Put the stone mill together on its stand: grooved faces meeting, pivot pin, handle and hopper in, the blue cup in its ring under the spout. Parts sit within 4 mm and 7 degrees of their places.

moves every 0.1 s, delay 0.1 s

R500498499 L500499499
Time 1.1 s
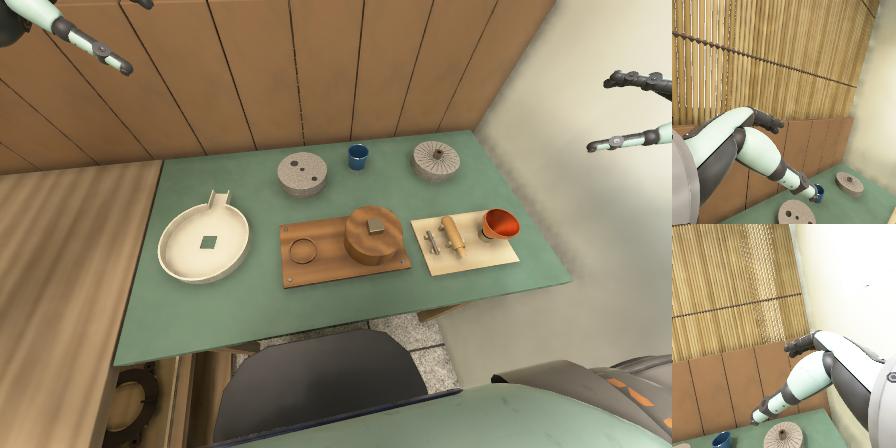C560 R591548322420533550534457583080t513490603i518589604m503590605e622588221 L444531328587546515500530405081t513510603i518411604m503411605e370556247

B500505500
B500516500
B500530499
R492496497 B500543499
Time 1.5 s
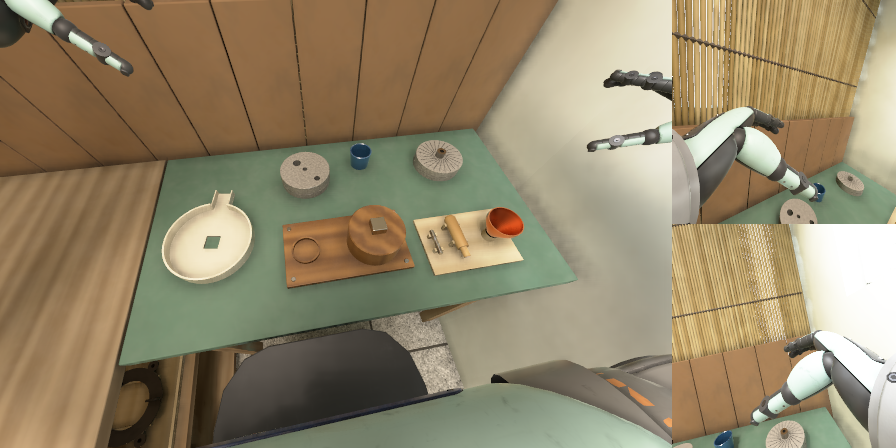C560 R590549322419532550534457584080t513490603i518589604m503590605e621587221 L443531328587547515500530405081t513510603i518411604m503411605e369556246

B500552499
B500555498
B501553498
B501546499
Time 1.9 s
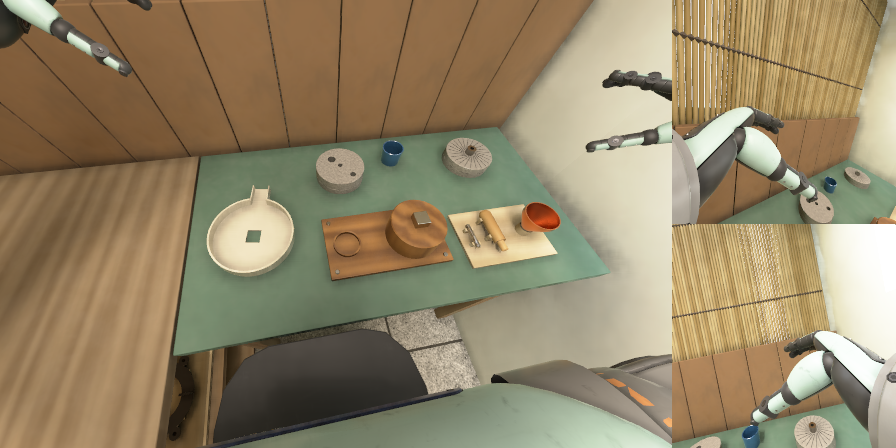C560 R591548322420533550534457583080t513490603i518589604m503590605e627587222 L444532328588546515500530405081t513510603i518411604m503411605e374556247

B500536500
L506497499 B500522500
hold
hold
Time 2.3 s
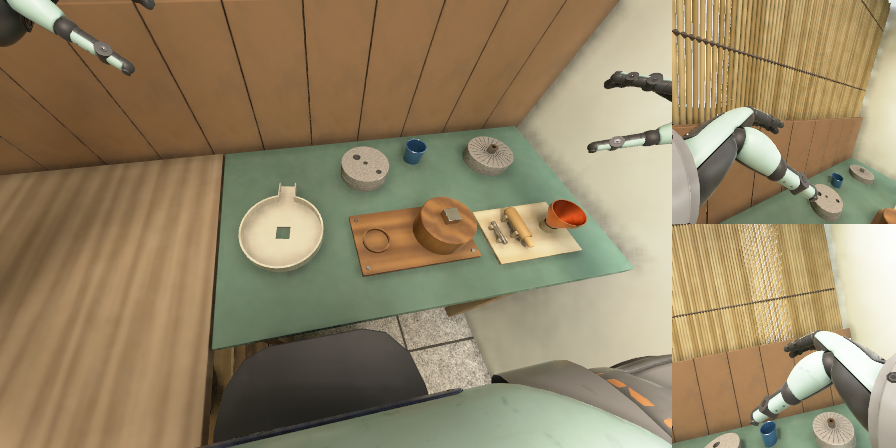C560 R592547322420533550534457583080t513490603i518589604m503590605e625588221 L445532328588546515500530405081t513510603i518411604m503411605e372556247

hold
hold
hold
hold
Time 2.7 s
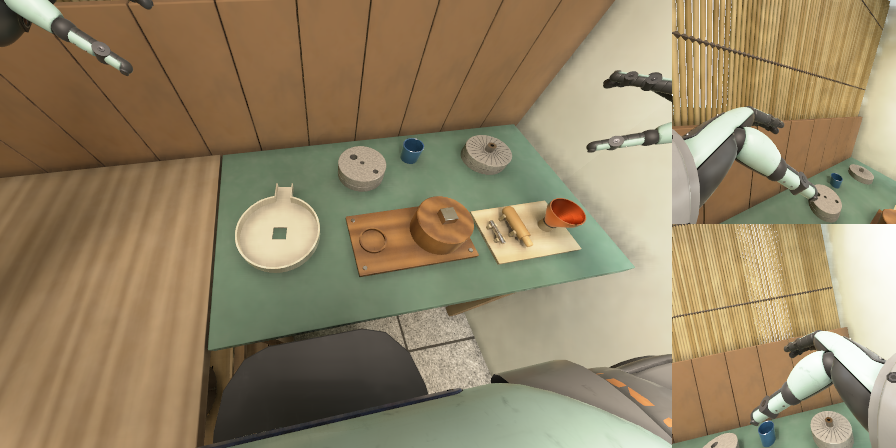C560 R591548322420533550534457584080t513490603i518589604m503590605e621588221 L444531328587547515500530405081t513510603i518411604m503411605e369556246

hold
hold
hold
hold
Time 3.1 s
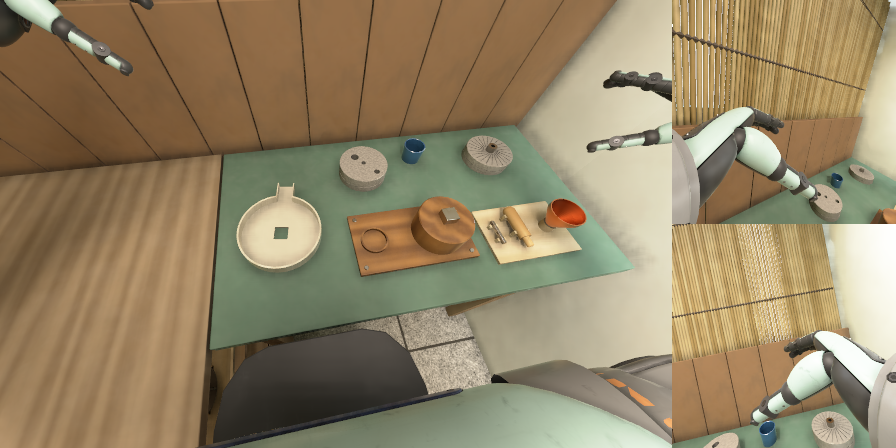C560 R591548322420533550534457584080t513490603i518589604m503590605e622588221 L444531328587547515500530405081t513510603i518411604m503411605e370556247

R499497498 L499497498
R499491498e503488496 L499491497e500490498
R500483497501500500500e506476493 L500482497501500500500e501480496
R501476496e507470494 L501475496e502475496
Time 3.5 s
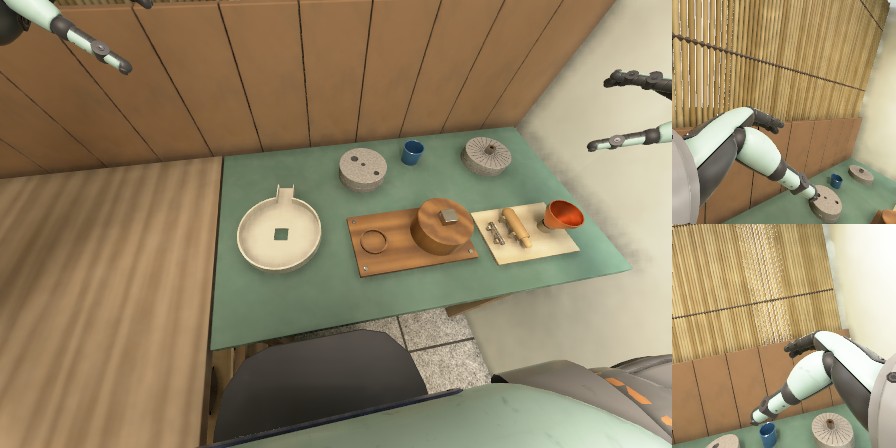C559 R591548322420533550534457583080t513490603i518589604m503590605e623587221 L444531329587546515500530405081t513510603i518411604m503411605e369556247

R501474497e507469497 L500474497e503476498
R500476499e506471498 L500476499e503477499
R500480500e504475498 L500481500e503480499
R500481500e503477498 L499482500e503482498
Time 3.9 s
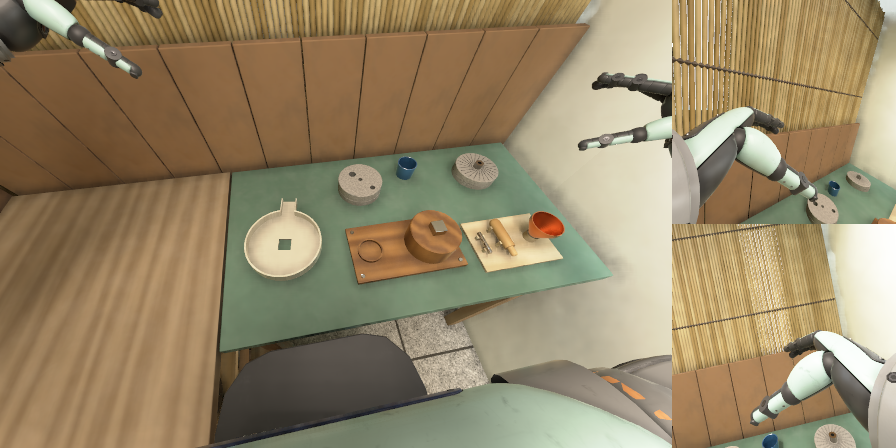C557 R590547327420532550534456583080t513490603i518589604m503590605e625584225 L443530333587546515500531405081t513510603i518411604m503411605e369555251

R499479500e504475498 L499480500e503480498
R499480499e504475498 L499480499e503480498
R500481499e503476498 L500481499e503481499
R500483500e502478498 L500484500e503482498
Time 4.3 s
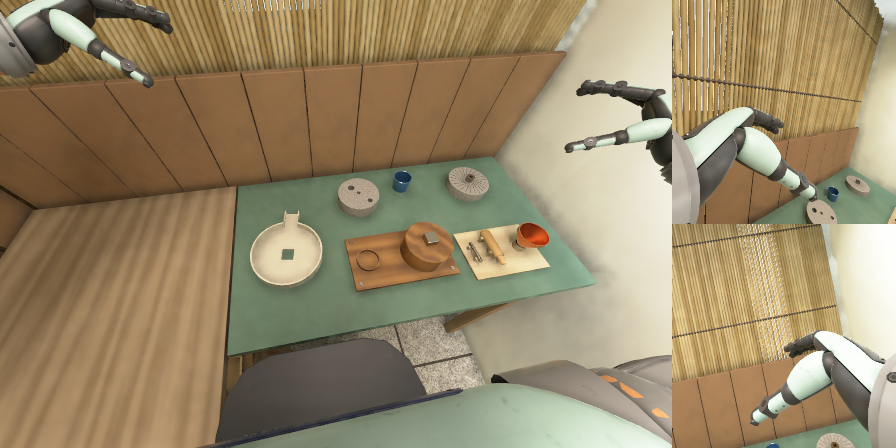C555 R589549332420532550534456583080t513490603i518589604m503590605e626583228 L442532338587546515500531405081t513510603i518411604m503411605e370556254

R500489500499500500500e501482498 L499490501499500500500e502486498
R499496500e500491499
hold
L500499499
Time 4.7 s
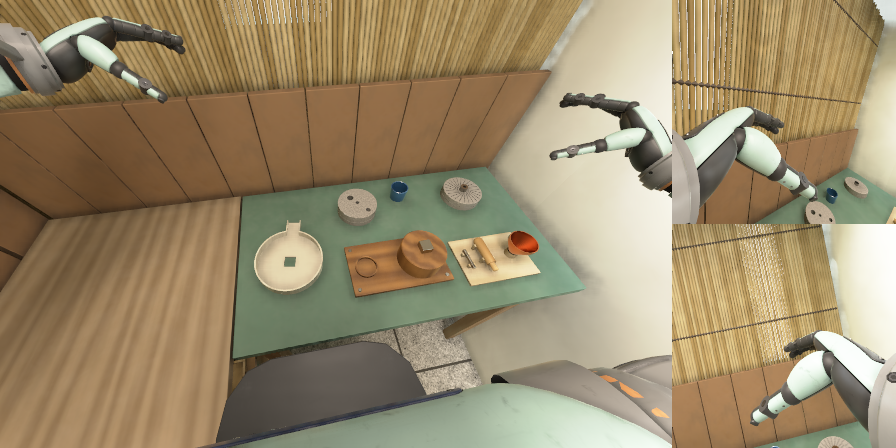C554 R588552335419533549534457584080t513490603i518589604m503590605e626583230 L442536341587546515500530405081t513510603i518411604m503411605e370557256

hold
hold
hold
R500498498i499500500m500492500
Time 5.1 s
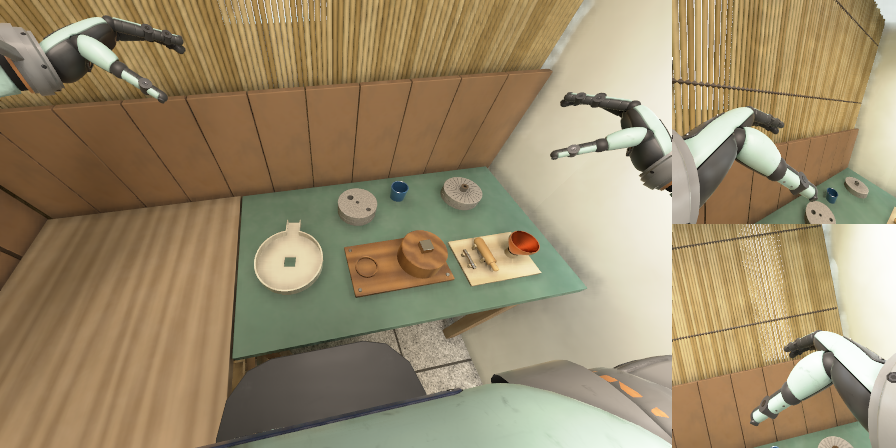C554 R588552335420533550534457584080t513490603i518589604m503590605e626583229 L442536341587547515500530405081t513510603i518411604m503411605e370557256

Ri497500500m500471494
Ri496500500m501453476 L499498499
Ri496500500m502458464
Rm502476467
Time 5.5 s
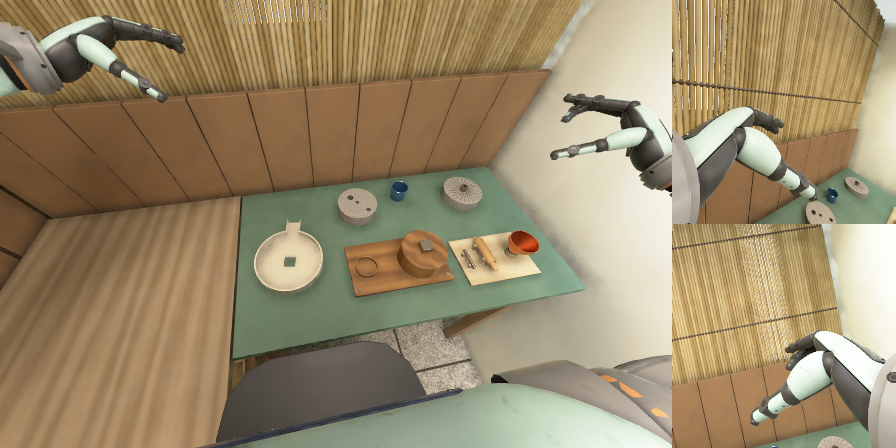C554 R588552335420533550534457584067t513490603i515589604m503551592e626583230 L442536341587547515500530405081t513510603i518411604m503411605e370557256

hold
Rm500498493
Rm500500495
R498499499500500499500t500503501i500496501
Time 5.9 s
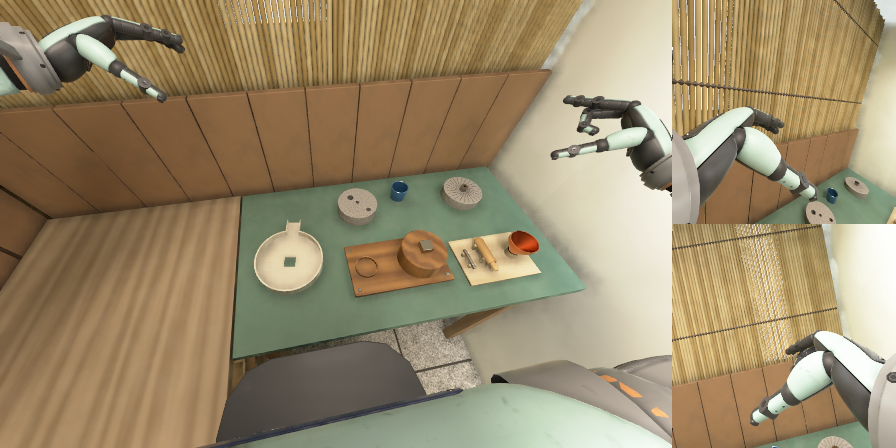C554 R588552335420533550534457584060t513489603i513588604m505537566e626583230 L442535341587547515500530405081t513510603i518411604m503411605e370557256

R494502498501498498500t500509501i500490501
R489505497502495496500t500511501i500488501
R481510496503491493500t500512500i500491499
R475514496505488491500t500511500i500492499
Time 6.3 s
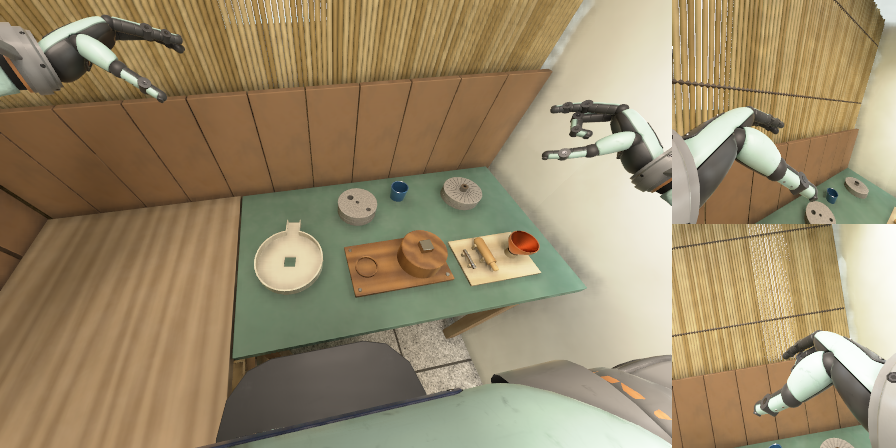C554 R586554334419535547529455584047t513497605i513577606m505537563e625584230 L442535341587547515500530405081t513510603i518411604m503411605e370557256

R472515495505487490500t500512500i500490500
R470516495505487489500t500513500i500488500
R470516495505487489500t500511500i500488500
R470516494505487489500t500509500i500488500
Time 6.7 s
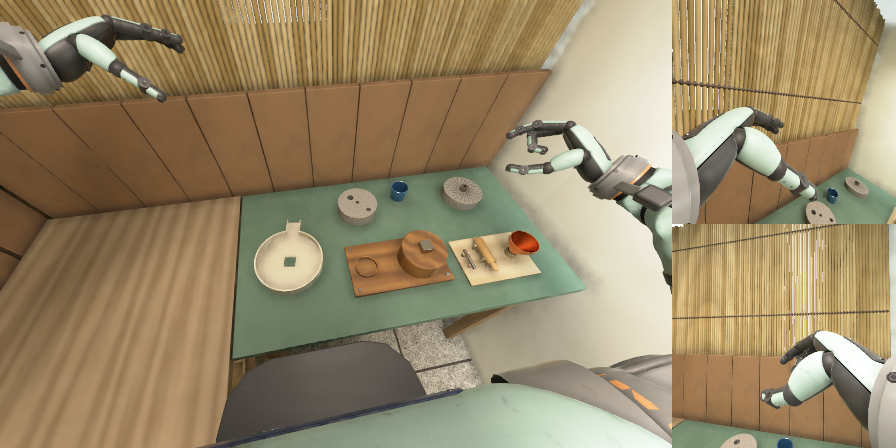C554 R572563332417546533503445583025t513513605i513564605m505537563e622591236 L442535341587547515500530405081t513510603i518411604m503411605e370557256

R470516494505486489500t500509500i500495500
R470516495505486489500t500505500i500497500
R470516495505487489500t500509498i501489497m500500499
R470516495505487488500t500502500i500498500m500499500
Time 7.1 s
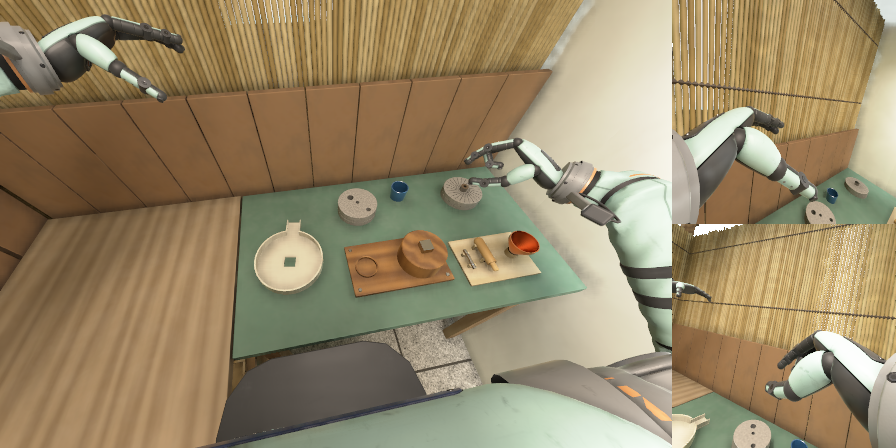C554 R558571330421557520476440576012t513522605i513556605m505537562e620594242 L442535341587547515500530405081t513510603i518411604m503411605e370557256

R470516494505487488500t500505499i500495499
R470516494505487489500t500497501i499504501
R470516494505487489500t500499500
R470516495505487489500m500501500
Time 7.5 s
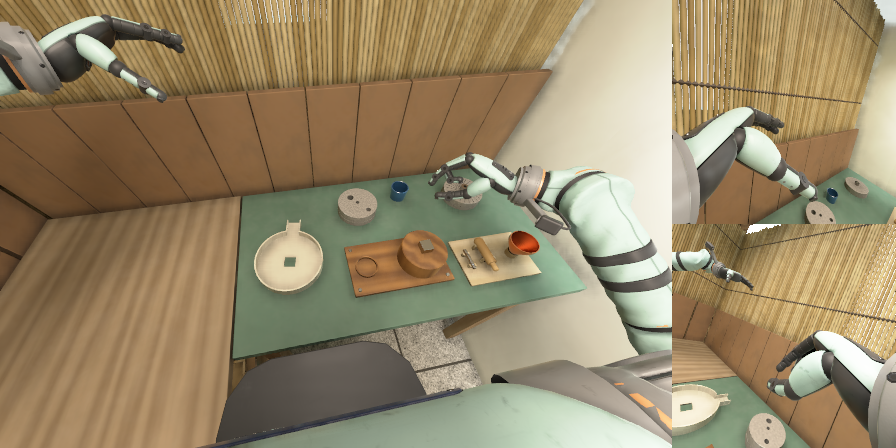C554 R545580327429570510451441564006t513525604i513552605m505536562e619595250 L442535341587547515500530405081t513510603i518411604m503411605e370557256

R470516495505487489500
R470516494505487489500t500501500e493500528
R470516494505487489500e491500530
R470516494505487489500e489499531
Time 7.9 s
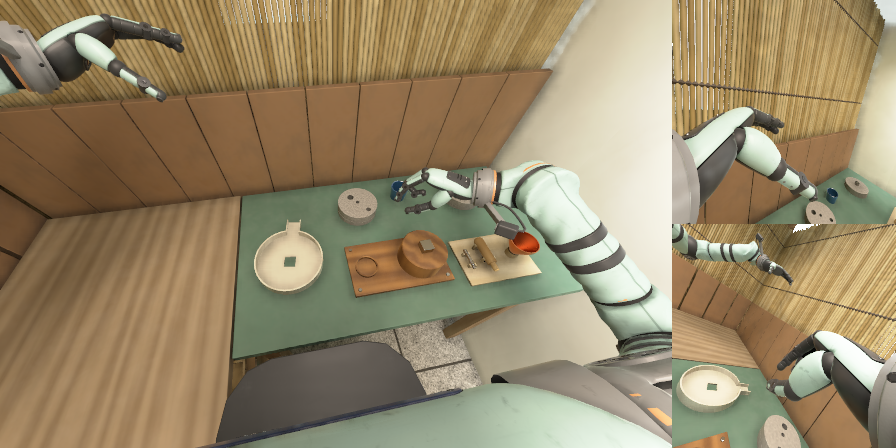C554 R531588325440580503430447547008t513524604i513554605m505537562e617594261 L442535341587547515500530405081t513510603i518411604m503411605e370557256

R470516494505487489500e487499530
R469516494505487489500e484499532
R469516494505487488500e481499533
R469516495505487489500
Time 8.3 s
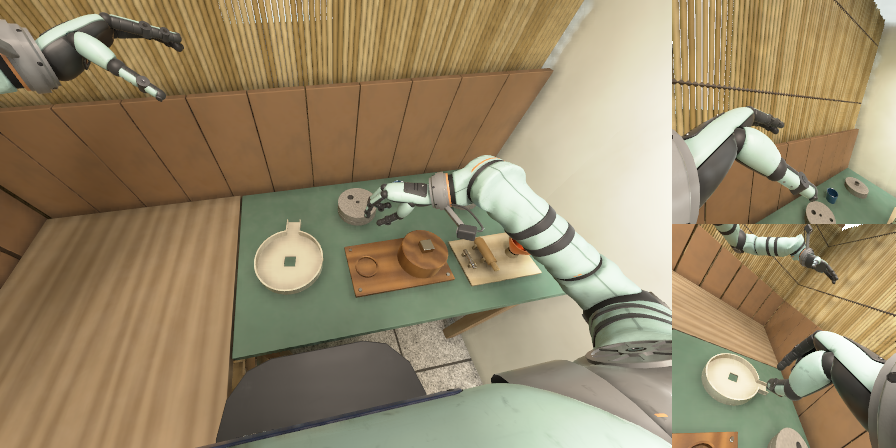C554 R518597323455590498414457527008t513525604i513554605m505537562e612594275 L442535341587547515500530405081t513510603i518411604m503411605e370557256

R469516495505487489500
R469517494505487489500
R470516493505487489500
R470516493506487489500
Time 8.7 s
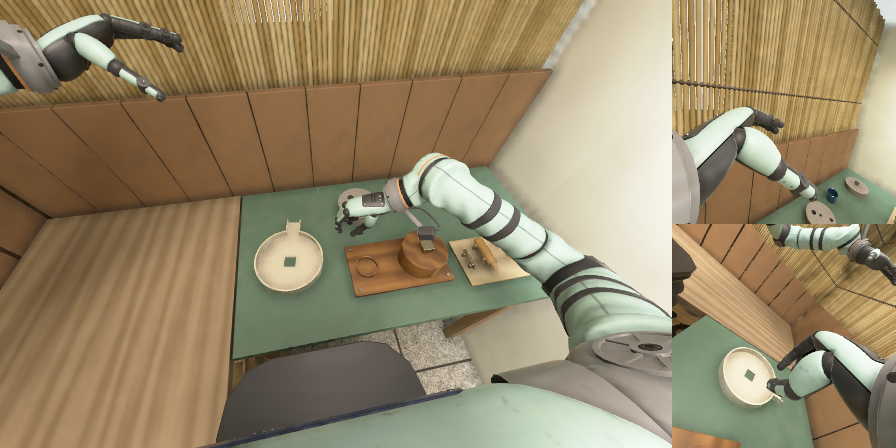C554 R504605320472596498404472505008t513525604i513554605m505537562e601594289 L442535341587547515500530405081t513510603i518411604m503411605e370557255

R469516494506487489500e465502525
R469516494505487489500
R469517493505487489500
R470517493506487490500
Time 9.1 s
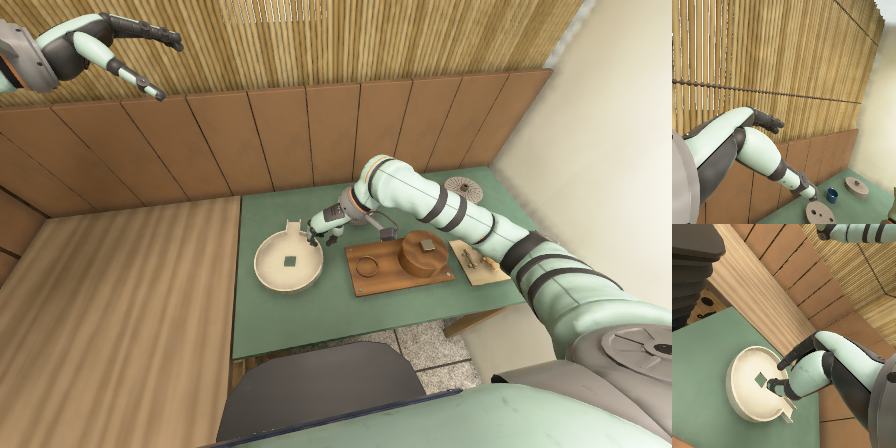C554 R491614318489599502402490483008t513525604i513554605m505537562e586594300 L442535341587547515500530405081t513510603i518411604m503411605e371557255

R470517493506487490500
R470516493505487489500
R470516493505487489500
R470517493506488490500e455497506
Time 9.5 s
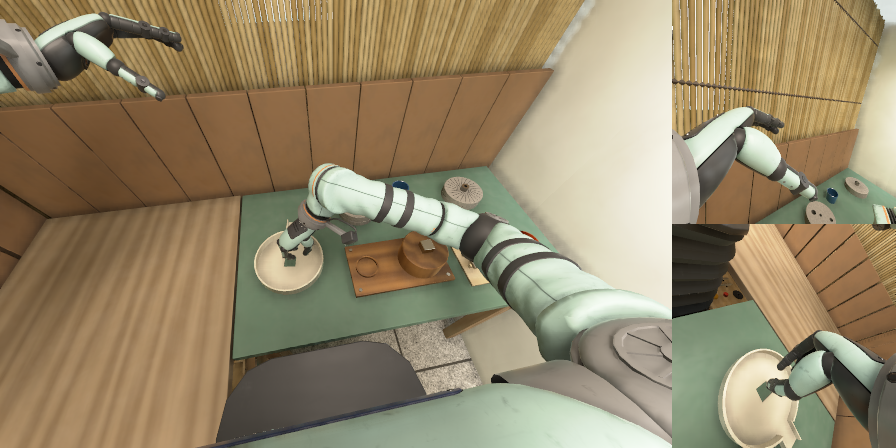C554 R477622316505599509407509463008t513525604i513554605m505537562e568592308 L442535340587547515500530405081t513510603i518411604m503411605e371557255

R470517493506488490500e454497502
R470517493505487490500e452494500
R470517493505487490500e452493496
R471517493506487490500
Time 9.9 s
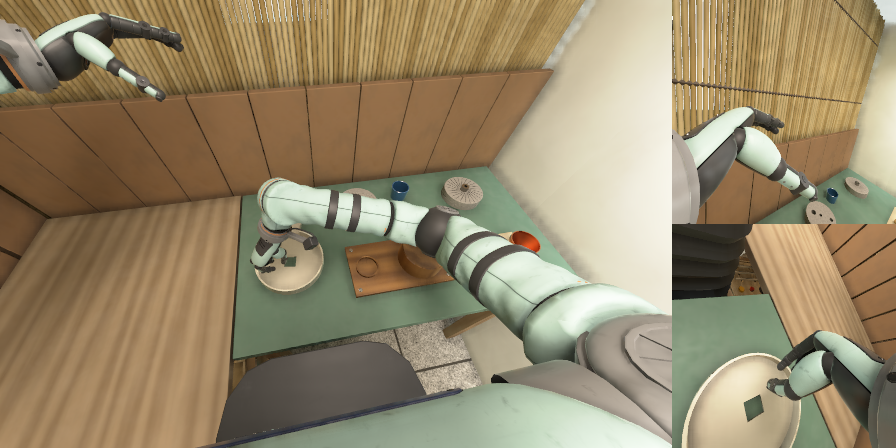C554 R464631313519596519420527447008t513525604i513554605m505537562e547589310 L442535340587546515500530405081t513510603i518411604m503411605e371557255

R474518493505488491500
R479518494504491493500
R487514496503494496500
R494509497502497498500e487497495
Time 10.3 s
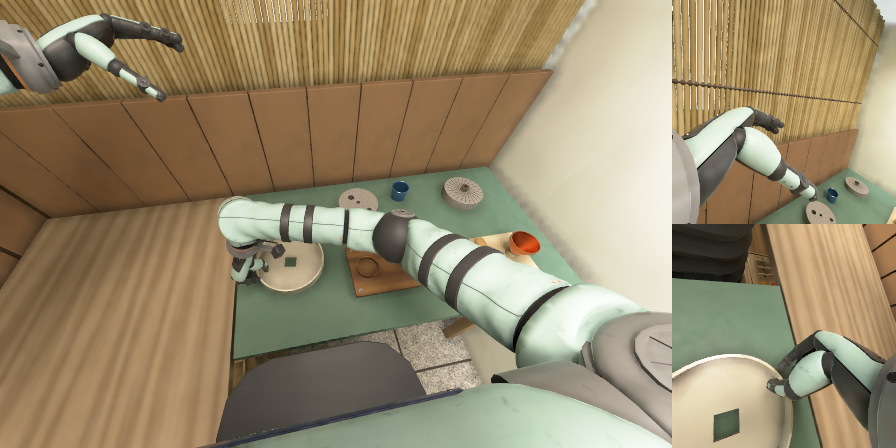C554 R454639312528592529433540438008t513525604i513554605m505537562e528587305 L442535341587546515500530405081t513510603i518411604m503411605e371557255

R499504499
hold
R501498499
hold
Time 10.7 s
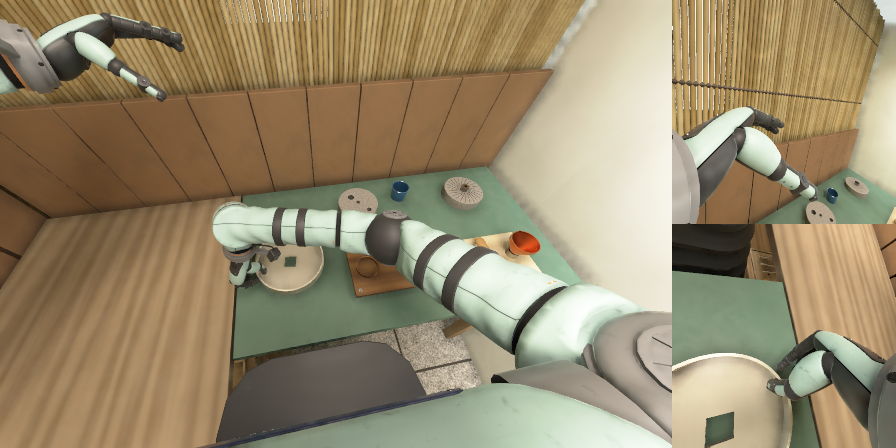C554 R452642311529591531435542436008t513525604i513554605m505537562e524586304 L442535341587546515500530405081t513510603i518411604m503411605e371557256

hold
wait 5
R502498499
hold
R501498499
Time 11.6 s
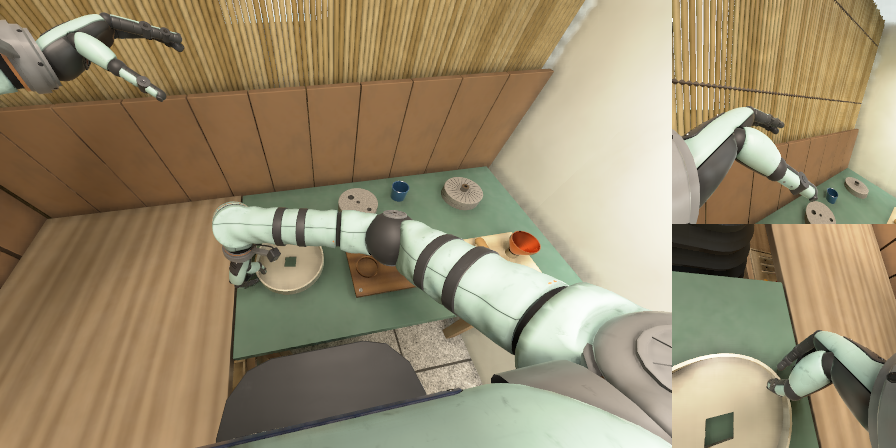C554 R452642311529591531435542436008t513525604i513554605m505537562e525586304 L442535341587546515500530405081t513510603i518411604m503411605e371557255

hold
R501498499
R501499499
R501504498500499500500
R501510497e498499500
R501514498e497497501
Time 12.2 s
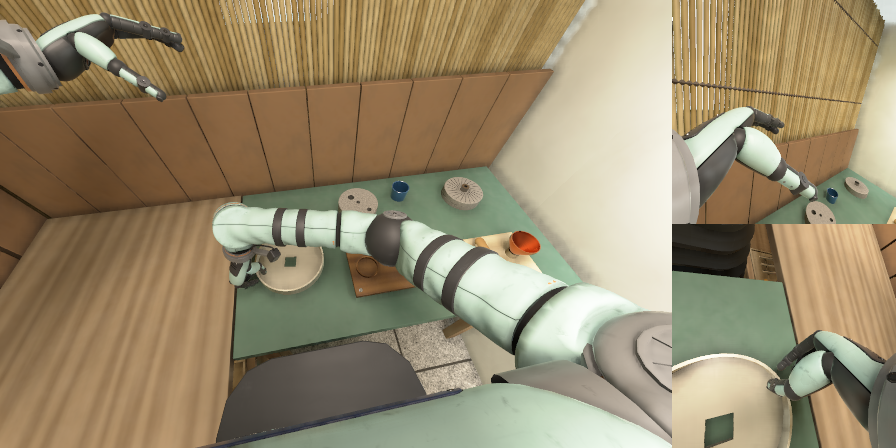C554 R452643311529591531436542436008t513525604i513554605m505537562e524586304 L442535341587546515500530405081t513510603i518411604m503411605e371557255

R501515499e497498499
R501511499e497498499
R502506499t499503500i500497500e498497500
R502502499t500504500i501496500e498496501
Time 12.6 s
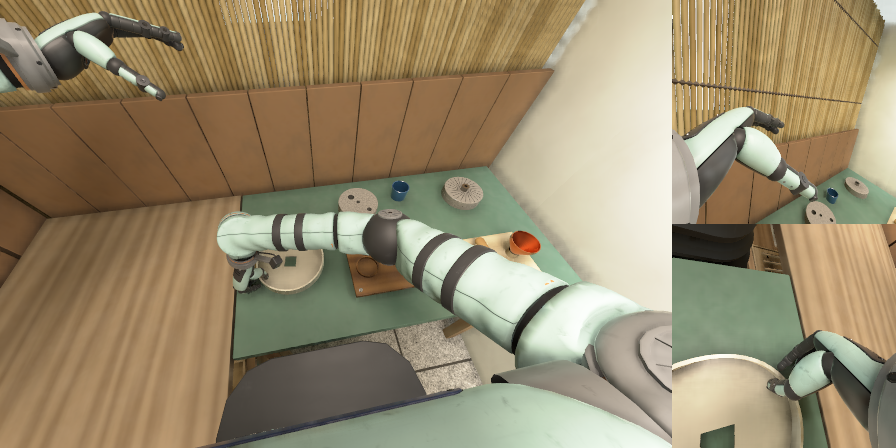C554 R452649310529591531436542436008t513525604i513554605m505537562e523585304 L442535340587546515500530405081t513510603i518411604m503411605e371556255

R501501499t500504500i501496500e498497500
Rt500504500i500496500e499499500
Rt500504500i500497500
R502499500t500504500i500497500
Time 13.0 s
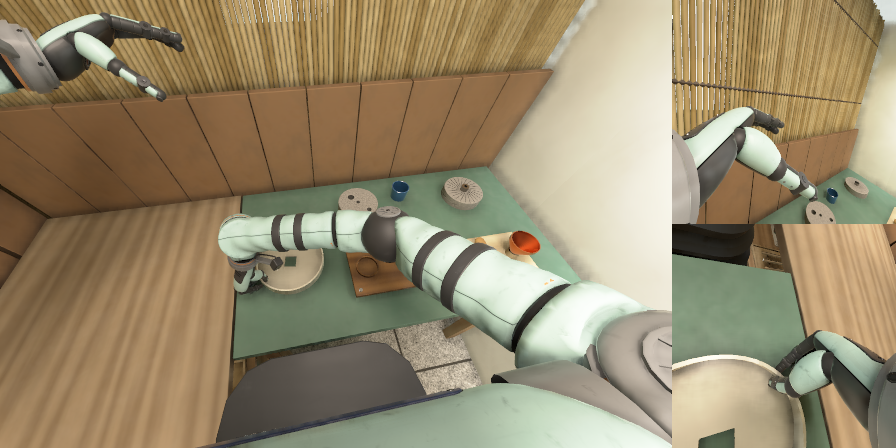C554 R452650310529591531436542436001t513529604i514548605m505537562e523584305 L442535341587546515500530405081t513510603i518411604m503411605e371557256

Rt500501500i500497500
Rt501506498i501495498
Rt502516493i503485493m500500497
Rt503526487i505476486
R501497499t503526487i504476486
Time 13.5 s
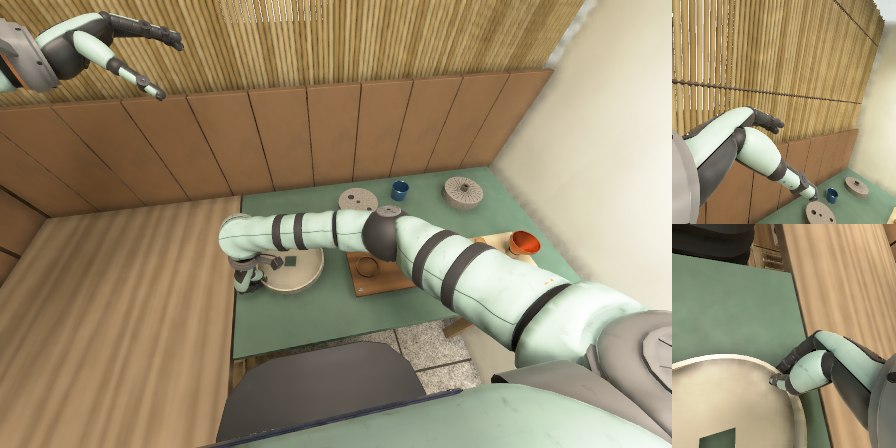C554 R452650310529591531436542436000t513532604i514546605m505537562e523584305 L442535340587546515500530405081t513510603i518411604m503411605e371556256

R501495499m500500497
R501491499e499491504
R501484499501500500500m500500497
R501479499m500500497
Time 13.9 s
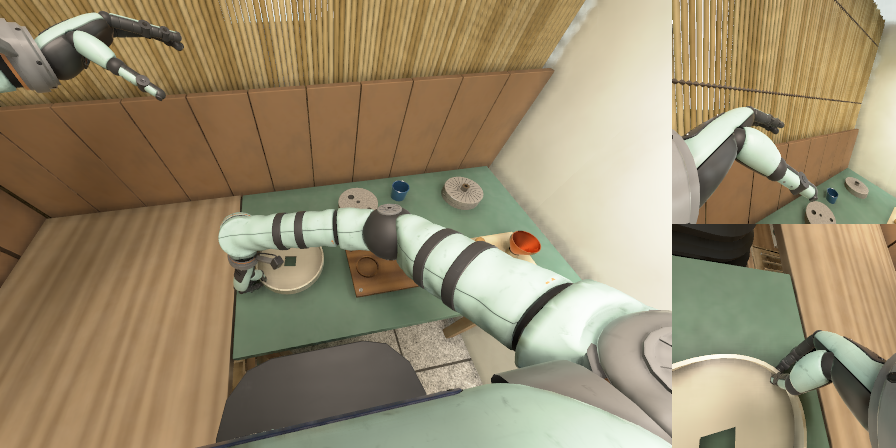C554 R452649310528591530436541436000t513533604i515544604m505537558e523582305 L442535340587546515500530405081t513510603i518411604m503411605e371556255

R501478499
R501481499
R501485499m500500498
R501489499
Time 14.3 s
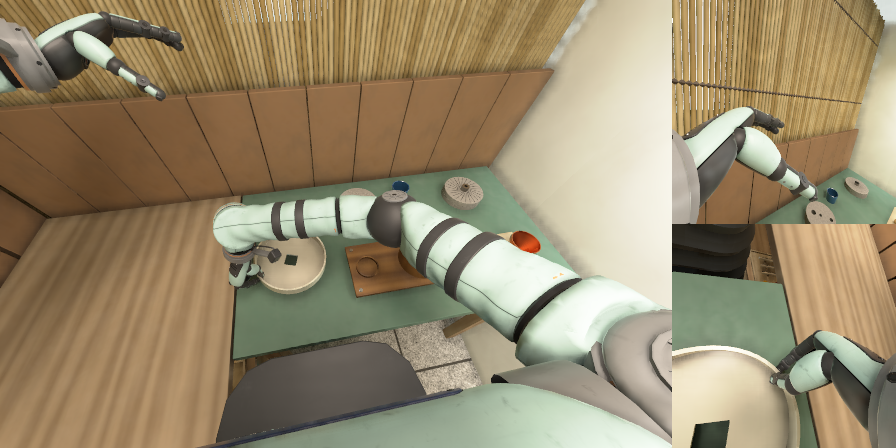C554 R452641310528591531435541436000t514533604i514544604m505537555e525578308 L442535340587546515500530405081t513510603i518411604m503411605e371556255

hold
hold
hold
hold
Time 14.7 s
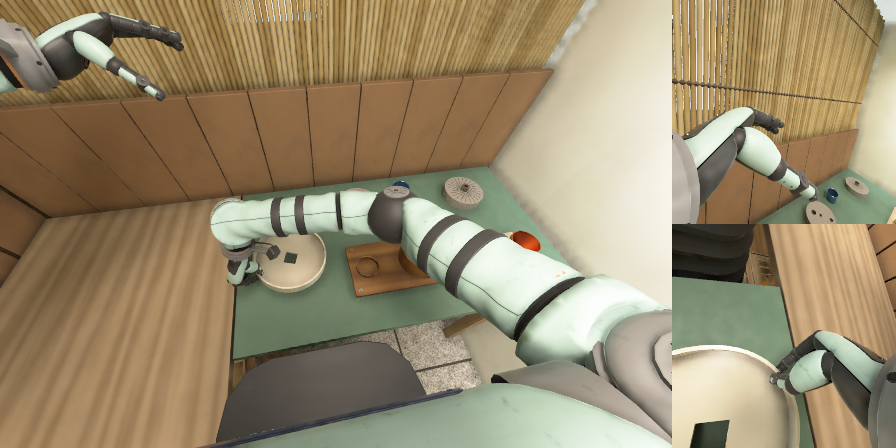C554 R452639310528591530435541436000t514533604i514544604m505537554e525577309 L442535340587546515500530405081t513510603i518411604m503411605e371556255

hold
R505496498502498498500
R510496497502496498500
R515495496501494499500
